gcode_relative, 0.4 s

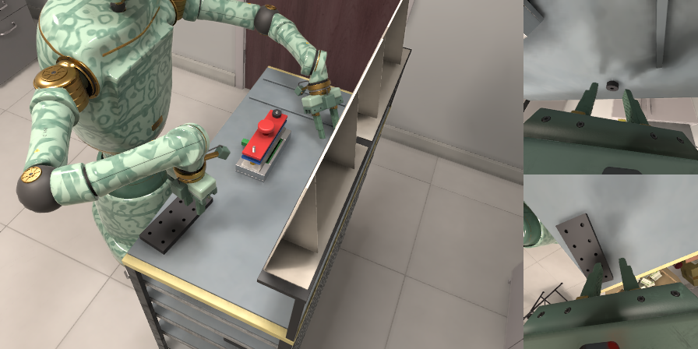R 484 -309 128, 0 0 -100, 97 -26 0, 30. L 679 147 53, 49 -34 -80, 57 82 0, 45. Base. Camera 845 -808 984, -23 59 -77, 91 41 4

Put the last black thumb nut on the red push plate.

T2 G91 G1 X7.9 Y3.6 Z-3.4
